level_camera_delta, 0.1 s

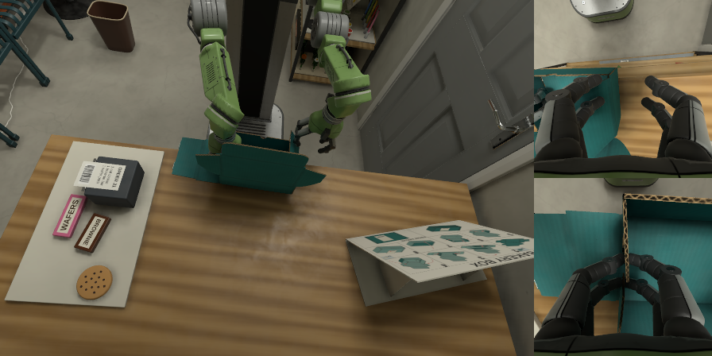R -29 790 448, 1 100 8, 100 0 -3, 0, tips 19 -3 144, 18 12 144, -18 6 139, -18 -8 139. L 233 704 479, -10 99 9, 98 12 -18, 60, tips 18 38 147, 18 -37 147, -18 -36 146, -18 38 146. Base. Camera 1637, 12 89 44, 99 -13 0

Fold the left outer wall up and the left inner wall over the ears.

R500501500500500500500t500509495i500488495m500487493r500512494 L492517482500498497501t500500500i500500500m500497500r500500500 B500500500
